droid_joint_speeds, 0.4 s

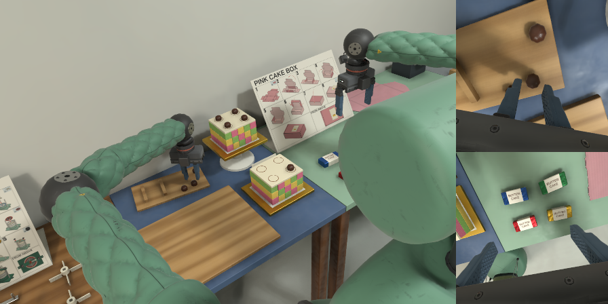R joints 100 61 -97 99 -85 91 -149, 794 -426 1022, 0 0 -100, 11 -99 0, 110. L joints 90 25 -105 70 95 -75 15, 958 123 830, 0 0 -100, -49 -87 0, 32. Torso joints 631. Camera -81 269 1642, 79 -22 -58, -35 -93 -12

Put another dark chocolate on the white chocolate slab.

[0.00, 0.00, 0.00, 0.00, 0.00, 0.00, 0.00, 0.00, -0.06, -0.01, 0.00, 0.00, -0.04, 0.05, 0.01, 0.71, 0.000]
